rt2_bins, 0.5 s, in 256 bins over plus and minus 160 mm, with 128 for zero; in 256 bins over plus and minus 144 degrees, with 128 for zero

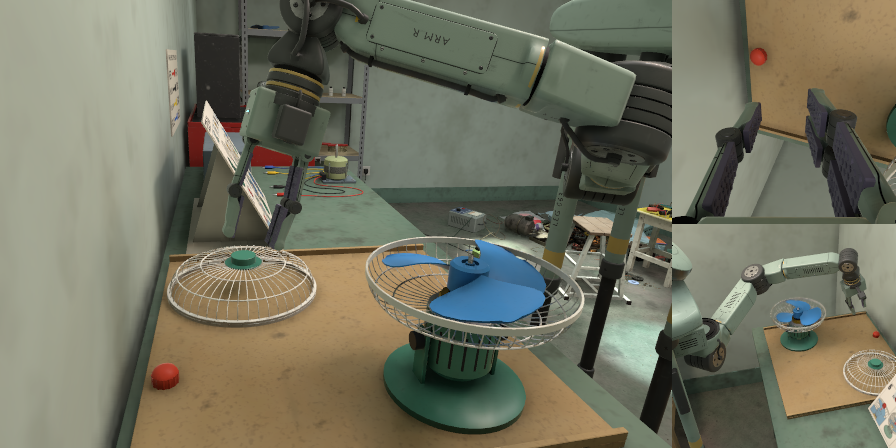R 874 12 197, 32 10 -94, -93 19 -30, 41. Base. Camera 1044 502 380, -46 -82 -33, -88 48 5

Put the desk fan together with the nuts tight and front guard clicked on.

0 187 113 54 136 140 85 168 128 128 128
